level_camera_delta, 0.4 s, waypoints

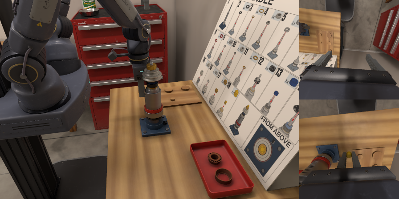R -49 392 705, 0 100 0, -13 0 99, 17. L -28 140 1022, 0 100 0, -14 0 99, 110. Base. Camera 481, -3 52 86, 100 5 0

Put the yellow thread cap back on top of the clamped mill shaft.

R501353499500500500484 L500500500500500500500 B500500500
